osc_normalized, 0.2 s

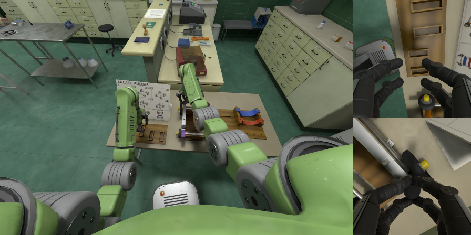R 670 -150 148, 0 0 -100, 78 63 0, 0, tips 19 -7 145, 18 6 146, -18 7 146, -18 -5 146. L 480 146 187, 0 0 -100, 94 -34 0, 29, tips 19 22 147, 18 -23 147, -18 -22 146, -18 23 147. Base. Head -8 56. Camera 105 -9 804, 55 -8 -83, -14 -99 0

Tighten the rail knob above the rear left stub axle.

[-0.006, 0.001, -0.001, -0.002, 0.003, -0.641, 1.00, 0.000, 0.000, 0.000, 0.000, 0.000, 0.000, 0.000, 0.000, 0.000, 0.000, 0.000, 0.000, 0.000, 0.000, 0.000, 0.000, 0.000, 0.000, 0.54, 0.000, 0.000, 0.000, 0.000, 0.000, 0.000, 0.000, 0.000, 0.000, 0.000, 0.000, 0.000, 0.000, 0.000, 0.000, 0.000, 0.000]
